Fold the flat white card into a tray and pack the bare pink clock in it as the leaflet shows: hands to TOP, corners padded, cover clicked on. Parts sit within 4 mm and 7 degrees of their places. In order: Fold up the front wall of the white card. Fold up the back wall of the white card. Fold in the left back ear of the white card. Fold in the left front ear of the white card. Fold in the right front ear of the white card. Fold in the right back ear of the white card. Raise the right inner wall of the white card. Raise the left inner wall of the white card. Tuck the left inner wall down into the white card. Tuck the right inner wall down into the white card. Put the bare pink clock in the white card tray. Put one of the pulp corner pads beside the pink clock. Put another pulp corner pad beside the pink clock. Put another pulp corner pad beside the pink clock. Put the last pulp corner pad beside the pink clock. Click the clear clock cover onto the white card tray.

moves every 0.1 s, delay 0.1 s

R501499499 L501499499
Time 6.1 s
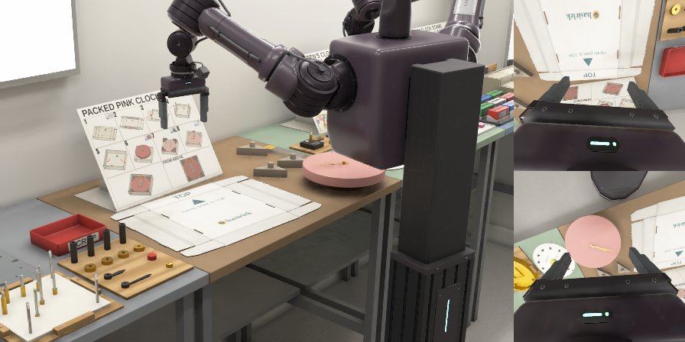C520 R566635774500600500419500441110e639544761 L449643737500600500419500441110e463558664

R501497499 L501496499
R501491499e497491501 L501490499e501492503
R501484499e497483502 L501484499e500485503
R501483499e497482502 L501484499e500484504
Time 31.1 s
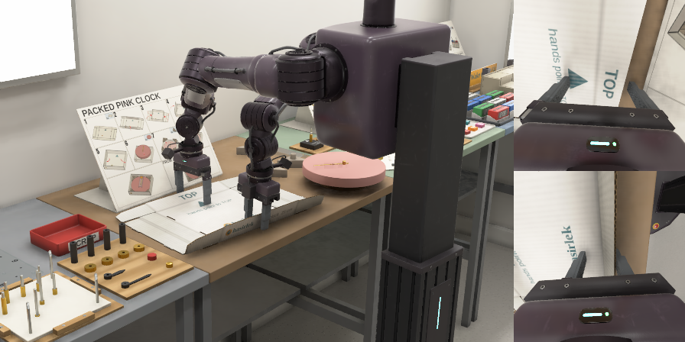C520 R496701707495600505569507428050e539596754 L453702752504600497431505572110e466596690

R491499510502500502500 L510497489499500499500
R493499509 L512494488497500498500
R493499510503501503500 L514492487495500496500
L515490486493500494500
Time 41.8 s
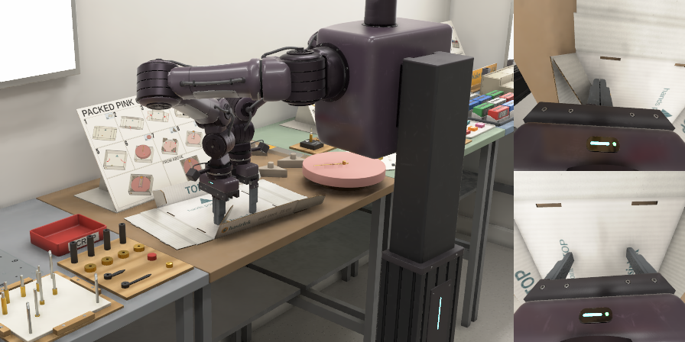C520 R485702740500600500570500428100e545595762 L474699703500600500435500576000e446594645

L507500498
L486501499
L466501497
L457500486
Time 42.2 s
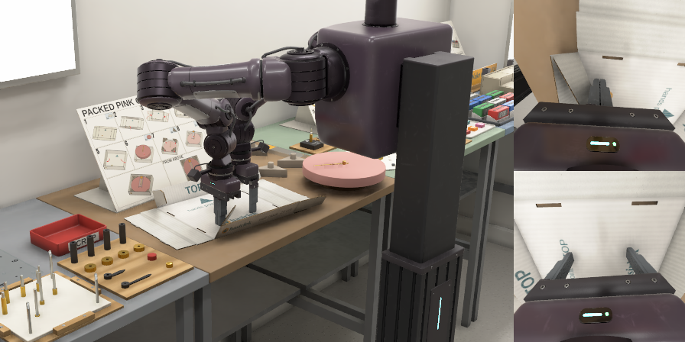C520 R485702740500600500570500428100e545595762 L474699702500600499435500576000e446595645

L459499473
L471497462
L483495460e505493459
L493496475
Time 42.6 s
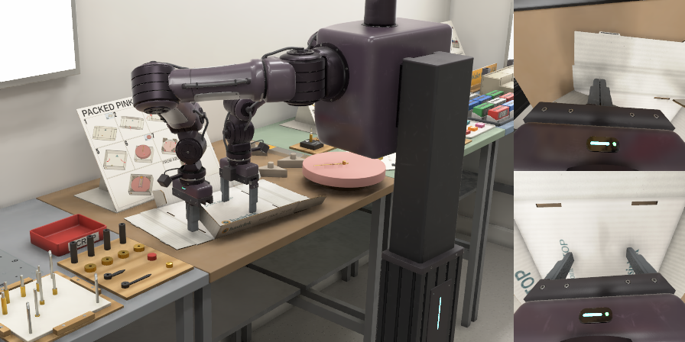C520 R485702740500600500570500428100e545595762 L456699689500600500435500576000e446592629

L499498493
hold
hold
hold
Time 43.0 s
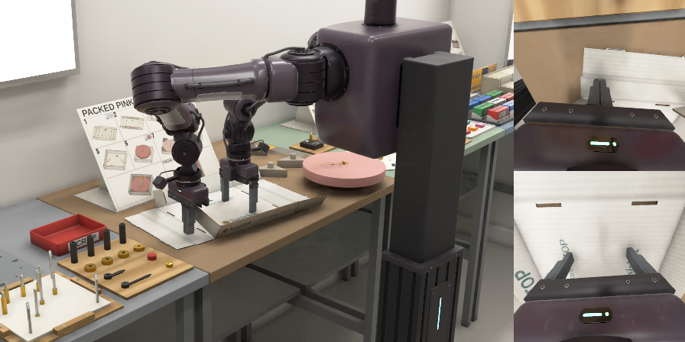C520 R485702740500600500570500428100e545595762 L455698685500600500435500576000e447591623

hold
L500500500
L499500501
L500500501
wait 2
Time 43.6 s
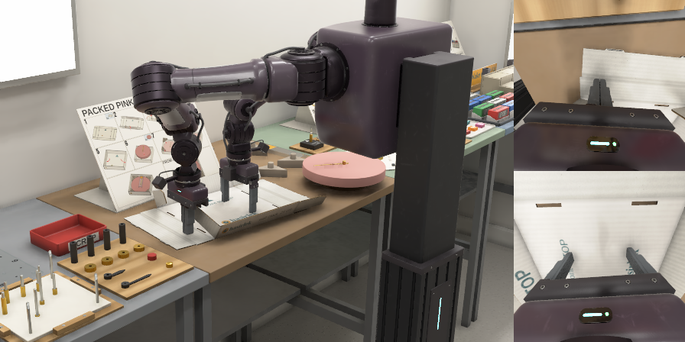C520 R485702740500600500570500428100e545595762 L455698685500600499435500576000e447591623

R504494502500502500500 L501487500
R507478505500503500500 L501473501
R513462506500504500500 L502460502
R524458505499505500460 L504455505500500501540
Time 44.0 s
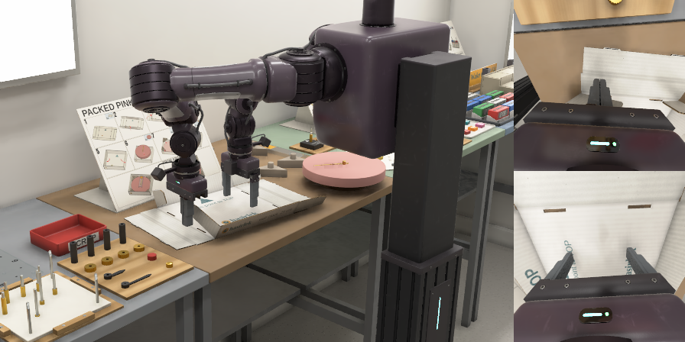C520 R486696741500600500568500426100e547593764 L454691686500600500435500576000e447589621

R539471502499503500460e527481525 L508465520500500500540
R551489499498501499460e530488524 L512482537500500500540
R556499499498500498500e532496523 L512494547499500500540e492493551
R557500498497500497460 L512498550499500500540e496495556
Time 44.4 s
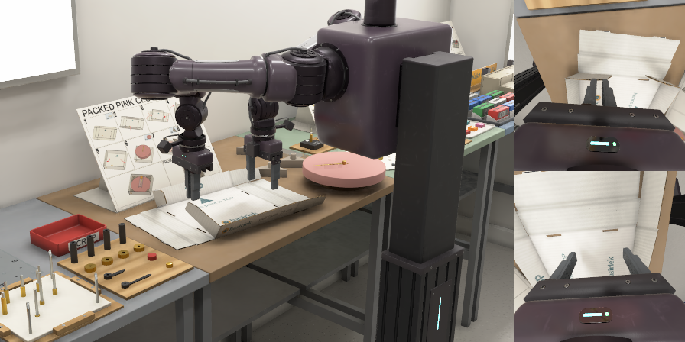C520 R501686741500600499565499424088e559585775 L457678694500600500435500576010e446585626

R556499497497500497460 L513499549500500500540e500496553
R556500495498500497460 L514502545501500500540e505493552
R554499489497500497460 L511511538501500500540e507497546
R548499484495500496460 L509522529500500500533
